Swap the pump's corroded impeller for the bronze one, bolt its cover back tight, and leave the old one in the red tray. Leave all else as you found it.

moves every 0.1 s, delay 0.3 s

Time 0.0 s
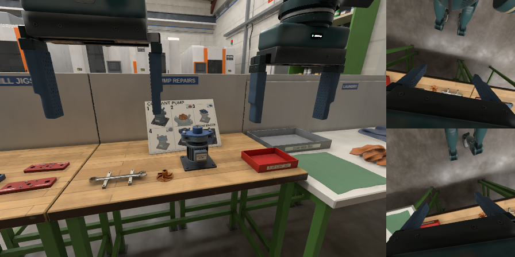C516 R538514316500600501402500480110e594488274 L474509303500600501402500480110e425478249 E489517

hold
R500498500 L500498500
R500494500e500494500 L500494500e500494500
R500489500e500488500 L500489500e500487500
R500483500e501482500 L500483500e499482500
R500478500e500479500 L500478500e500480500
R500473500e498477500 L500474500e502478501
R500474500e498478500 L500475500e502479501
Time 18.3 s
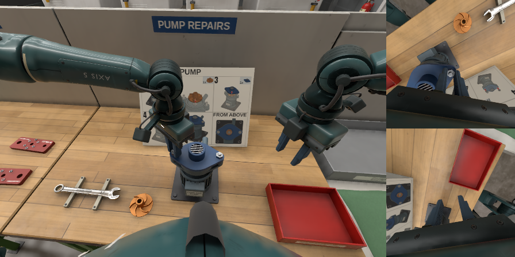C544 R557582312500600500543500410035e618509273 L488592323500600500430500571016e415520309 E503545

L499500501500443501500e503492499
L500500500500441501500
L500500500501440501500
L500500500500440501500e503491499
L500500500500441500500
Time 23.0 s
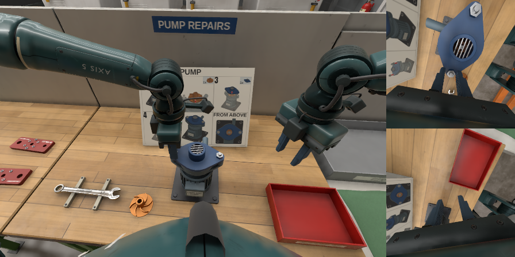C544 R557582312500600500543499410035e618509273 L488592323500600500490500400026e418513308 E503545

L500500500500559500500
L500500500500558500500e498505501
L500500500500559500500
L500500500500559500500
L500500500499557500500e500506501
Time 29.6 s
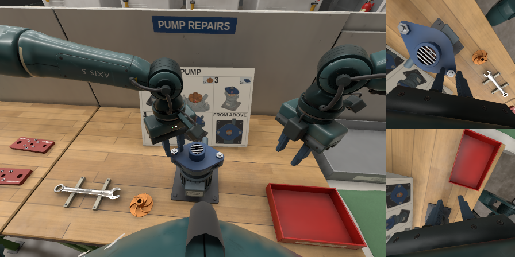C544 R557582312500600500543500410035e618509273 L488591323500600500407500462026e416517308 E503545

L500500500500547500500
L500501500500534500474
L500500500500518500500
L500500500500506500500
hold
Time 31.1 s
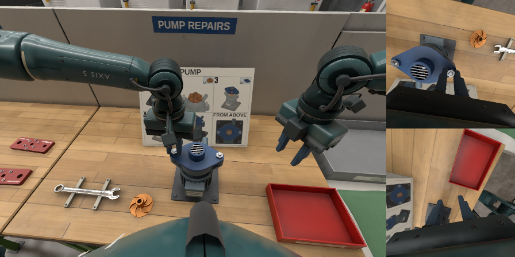C544 R557582312500600500543500410035e618509273 L488592323500600500400500502016e415519309 E503545

L501499500500442501500
L501499500500441500500
L501499501500441500500e504491498
L501499501500441500500
L501499501501441501500
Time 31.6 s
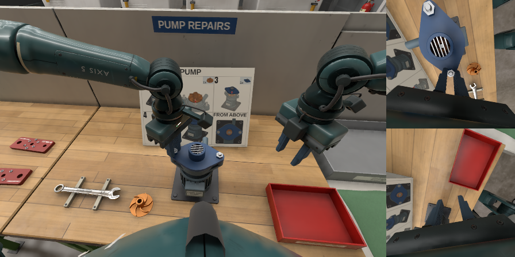C544 R557582312500600500543499410035e618509273 L488591323500600500443500418016e417514308 E503545

L501499501500441501500
L501500501500441500500e505487497
L501500502501441500500
L501500502501441501500
L501500502501441501500
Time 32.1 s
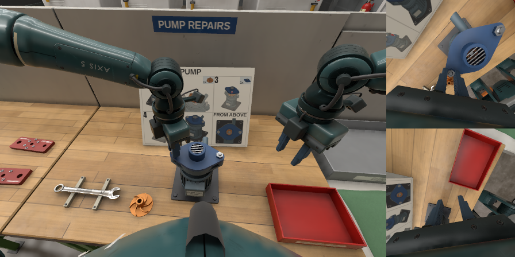C544 R557582312500600500543500410035e618509273 L488591322500600499556500417016e418510307 E503545

L501500502501441501500
L501500502500441501500
L500500502500441501500e509485495
L500500502500441501500
L500500502501443501500
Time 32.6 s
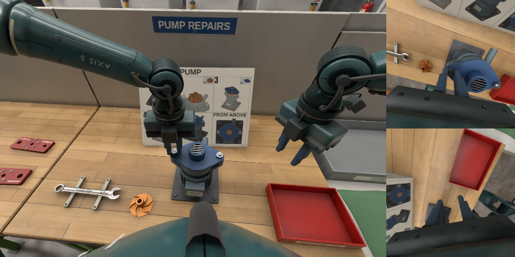C544 R557582312500600500543500410035e618509273 L488591322500600500599500512016e421504306 E503545

L500500501501454501500
L500500501500466501510
L500500501500482501500
L500500500500494500500
L499500500500499500500
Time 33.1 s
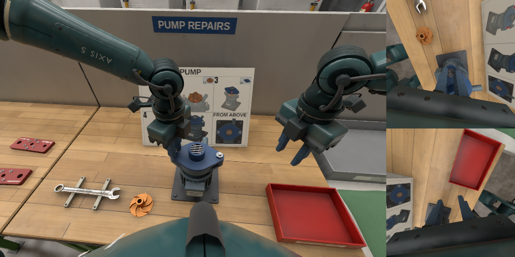C544 R557582312500600500543500410035e618509273 L488591323501600500543500591016e426497303 E503545

hold
hold
hold
L500500500500513500500
L500500500500527500500
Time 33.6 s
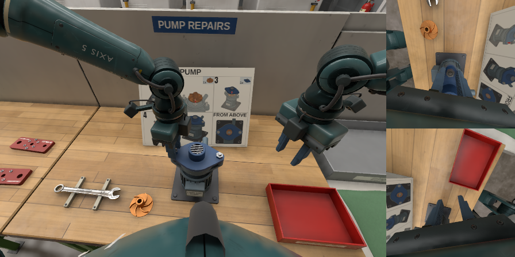C544 R557582312500600500543500410035e618509273 L488591323500600500527500596026e427496302 E503545

L500500500500541500500
L500500500500552499500
L500500500500557499500e492512504
L500500500500559499500
L500500500500559500500
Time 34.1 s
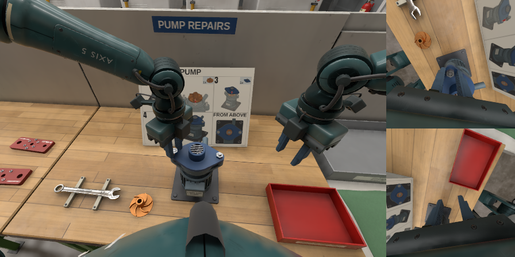C544 R557582312500600500543500410035e618509273 L488591323500600500559500581026e425499304 E503545

L500500500500559500500
L500500500500559499500e495510503
L500500500500559499500
L500500500500559499500
L500501500500559500500
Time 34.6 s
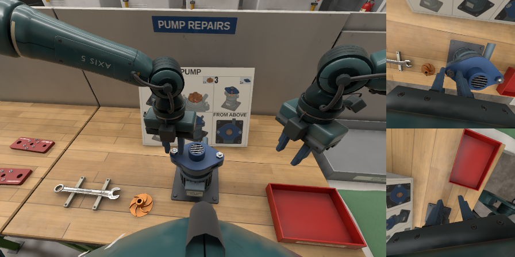C544 R557582312500600500543500410035e618509273 L488591323500600500597500475026e421506306 E503545

L500500501500558500500e497508502
L500500500500558499500
L500500500500559499500
L500500500500559500500e497507502
L500500500500559500500
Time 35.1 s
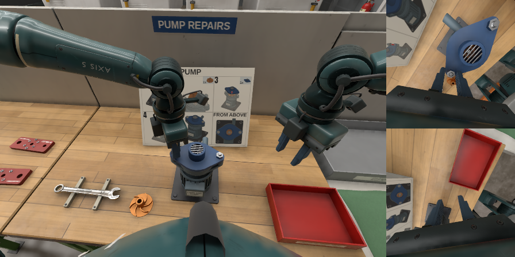C544 R557582312500600499543499410035e618509273 L488591323500600500523500403026e418511307 E503545

L500500500500559500500
L500500500500559499500e497505500
L499500500499559500500
L500500500500559500500
L500500501500559500500
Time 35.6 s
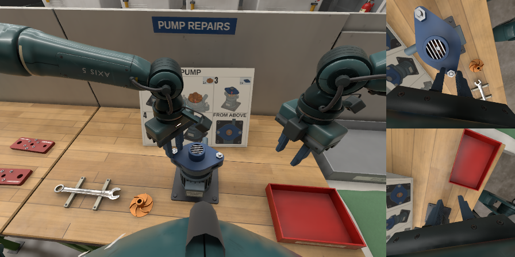C544 R557582312500600500543500410035e618509273 L488591323500600501424500435026e416516308 E503545

L500500500500558500500e499506501
L500500500500556500500
L500500500500547500500
L500501500499534500474
L500500500499518500500
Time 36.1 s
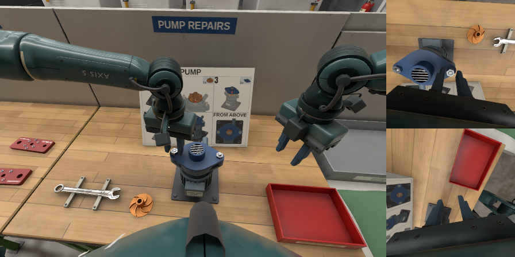C544 R557582312500600500543500410035e618509273 L488591323500600501407500536026e415519309 E503545

L500500500500506500500
hold
L499500501500498500500
L499500501500488500500e500495499
L499500501500475500500
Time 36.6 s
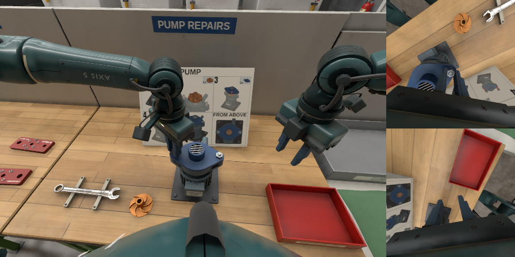C544 R557582312500600500543500410035e618509273 L488591323500600500430500572017e415521309 E503545

L499500501500461500500
L499500501501449501500
L499499500501444501500e502492499
L500499500500443500500
L500499500500443500500
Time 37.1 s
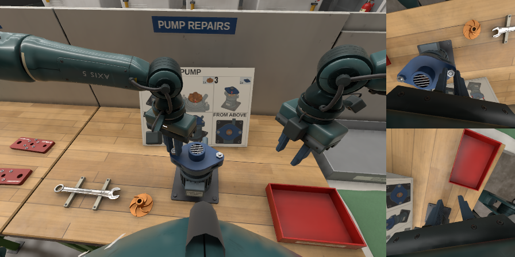C544 R557582312500600500543500410035e618509273 L488591323500600500407500536016e415520309 E503545

L500499500500443501500e504492499
L500499500500444501500
L500499500500444501500
L501499500500444500500e504490498
L501499501500443500500
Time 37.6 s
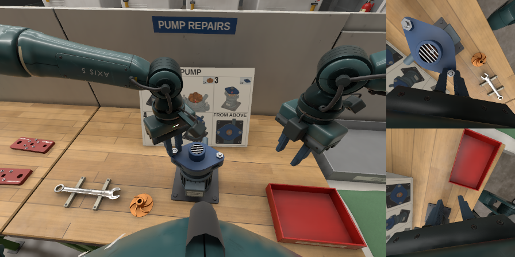C544 R557582312500600499543499410035e618509273 L488591323500600500422500437016e416517308 E503545

L501499501500443501500
L501499501500444501500
L501499501501444501500e505489498
L501499501501444500500
L501499501501444500500
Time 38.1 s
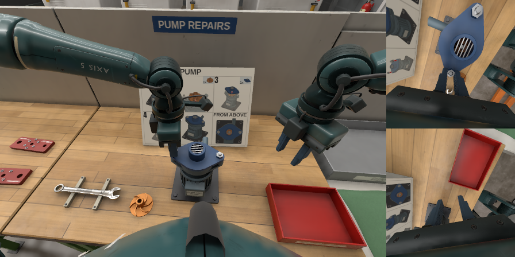C544 R557582312500600500543500410035e618509273 L488591322500600499515499401016e417512308 E503545

L501499502501444501500e506488497
L501499502500443501500
L501499502500443501500
L501499502501444501500
L501499502501444501500e508486496
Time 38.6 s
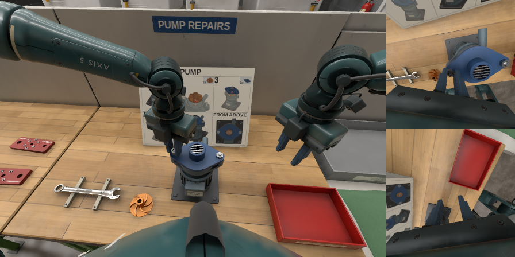C544 R557582312500600500543500410035e618509273 L488591322500600499593500463016e419507306 E503545

L500499502501444501500
L500499502501444501500
L500499502500443501500e510484494
L500499501500445501500
L500499501500455501500
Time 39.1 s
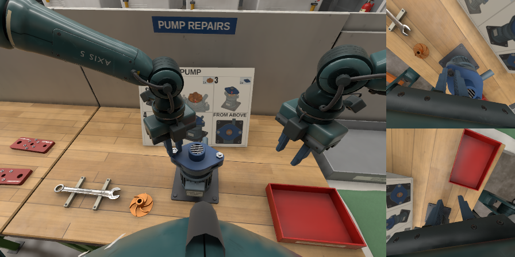C544 R557582312500600500543500410035e618509273 L488591322500600499579500562016e423501305 E503545

L500499501500468501500
L500500500500483500500
L500500500500494500500
hold
hold
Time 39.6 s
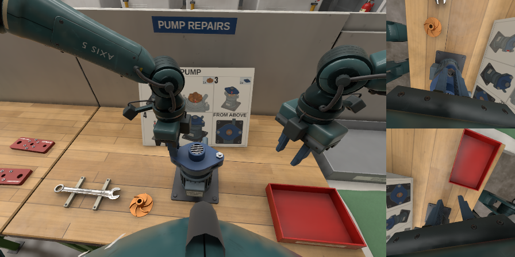C544 R557582312500600500543500410035e618509273 L488590323500600500511500599016e428495302 E503545

R488500503 L500495500
R474500506 L498490500
R458499509 L488483502
R447499512 L477481503
R441500513 L463494505
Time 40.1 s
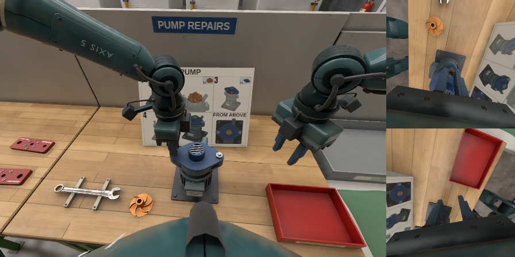C544 R553582313500600499543499410035e617509274 L488589323500600500508500600016e427494302 E503545

R442500512e450493533 L453513507
R453500509e459494523 L455531507500500500500e459529500
R467499507 L463543505e459548507
R483500504 L471551504e465558508
R495500502 L476554504e471559505
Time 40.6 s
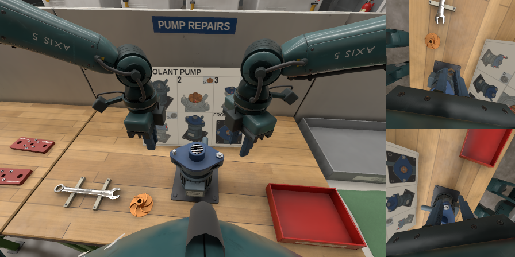C544 R528582318500600499543499410035e595504293 L473586325500600500508500600016e414494296 E503545

L483556503e482557505
L489556502e489554504
L495547501e497540504
L497535501
L499522500
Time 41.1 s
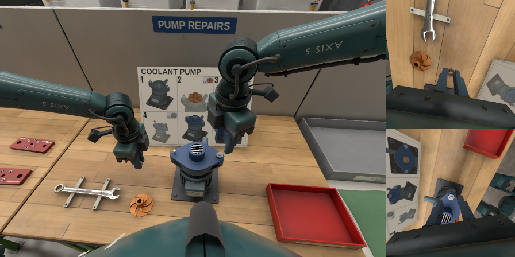C544 R519581320500600499543499410035e586503297 L457616327500600499509501600016e397522299 E503545

L500512500e500511501
hold
hold
hold
R497513498501500500492 L500500500500500500518
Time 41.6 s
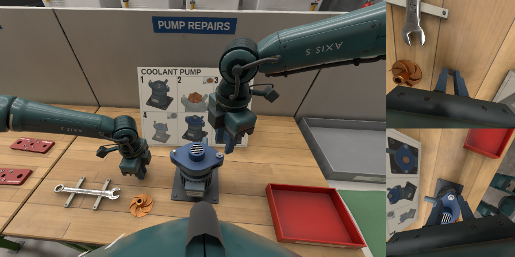C544 R519582320500600499543499410035e586503297 L456631328500600500509500600016e397536301 E503545

R495525497
R496526497
R499519499500500500472
R500510499
hold
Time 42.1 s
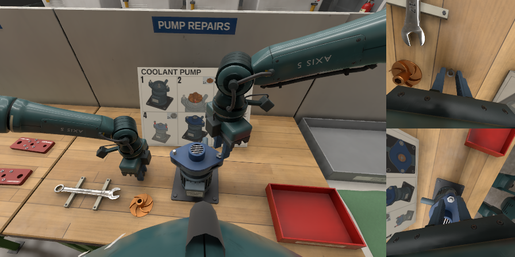C544 R518587320500600500543500410027e585505298 L456631328500600500509500600025e397537301 E503545

hold
L500499500
L500491500
L500481499500503500503
L498467497500515500500
L496457494500530500503
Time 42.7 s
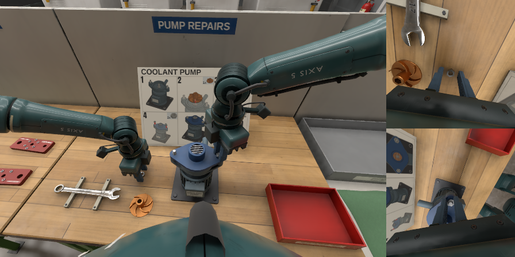C544 R518592319500600500543500410016e584508300 L456631328500600500509500600034e397537301 E503545

L494453491500541499500
R500501499499498500500 L493454490500547500504e485477483
R500501499499488500500 L492454490500549500500e486479482
R500501499499476500500 L493454490500549500504e487482482
R500501499500461500500 L493455489499550500500e489485483
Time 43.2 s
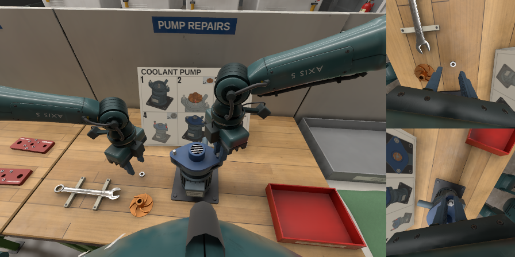C544 R518592319500600500543500410016e584508300 L455612325500600500546500589040e391528295 E503545

R500501499499449501500 L493456489500548500500e490487483
R500501499499444501500 L494464492500539500500
R500501499499443500500 L495474494499529500500
R501501499500442500500 L498487497499516500500
R501501499499442500500e503507501 L499496499500505500503
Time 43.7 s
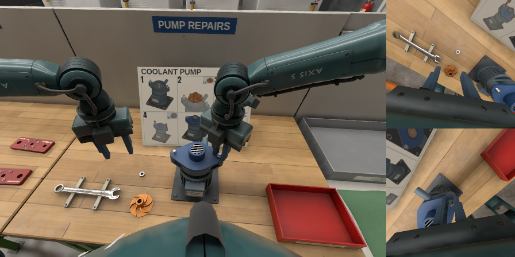C544 R518592319500600500583500444016e585510300 L451587320500600500598500519048e384519286 E503545

R501501499499443500500 L500500500
R501501499499443500500
R502501499499443500500
R502501499499443500500e502506501
R502501499499442500500
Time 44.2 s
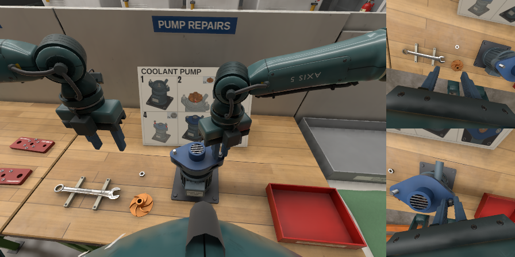C544 R517591320500600500590500544016e587515301 L449580318500600500600500492051e382518283 E503545

R502501499499442500500
R502501499499443500500
R502501500499443500500e503505500
R502501500499443500500
R502501500499443500500
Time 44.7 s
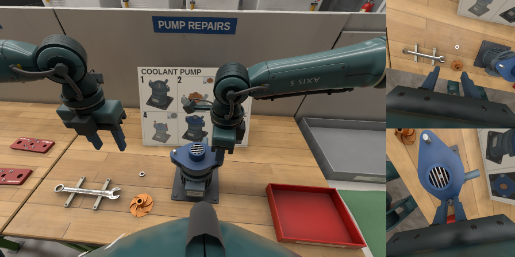C544 R517592319500600501506499600016e588519302 L449580318500600500600500492051e382518283 E503545

R502501500499443500500
R502501501499443500500e502504500
R502501501499443500500
R502501501499443500500
R501501501500442500500
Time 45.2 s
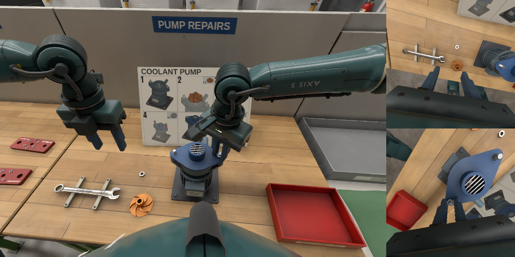C544 R517591319500600501417499555016e590522302 L449580318500600500600500492051e382518283 E503545

R501501501500444500500e502503500
R501501501500455500500
R501501501500467500500
R500501501500482500500
hold
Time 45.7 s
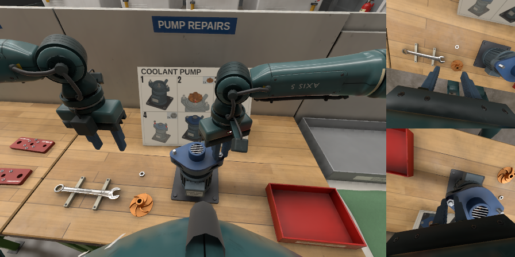C544 R517591319500600500410500456016e590524302 L449580318500600500600500492051e382518283 E503545

R500501501500499500500
hold
R500501501500500500510
hold
hold
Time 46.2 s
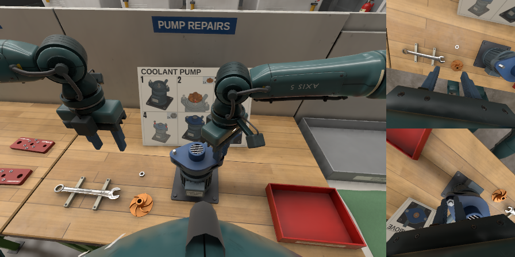C544 R517591319500600500428500431016e590525302 L449580318500600500600500492051e382518283 E503545

hold
R500500499500502500500
R500500500500512500500
R500500500500525500500
R501500500500540500500e500495499
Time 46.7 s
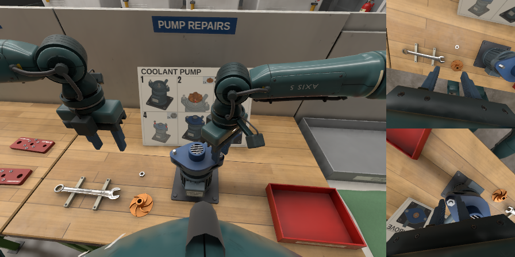C544 R518592319500600500428500431026e590525302 L449580318500600500600500492051e382518283 E503545

R501500500500552500500
R500499500500557500500
R500500500500559499500
R500500500500559499500e497493500
R500500500501559499500
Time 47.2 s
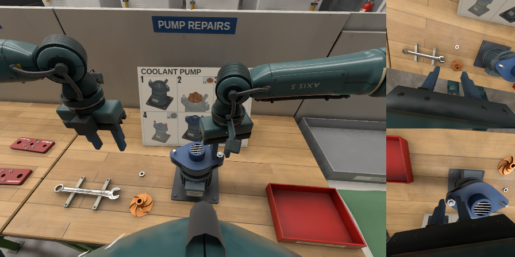C544 R518592319500600500400500490026e590524302 L449580318500600500600500492051e382518283 E503545

R499500500501559500500
R500500500500559500500
R500500500500559500500e498492499
R500500500500559500500
R500500500501558499500
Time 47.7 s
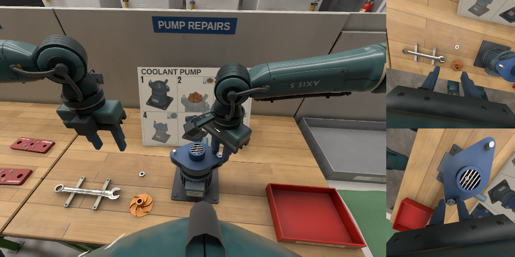C544 R518592319500600500437500577026e589521302 L449580318500600500600500492051e382518283 E503545

R500500500500559499500
R500499500500559500500e497493499
R500500500500559500500
R500500500501559499500
R500500500501559499500e497489498
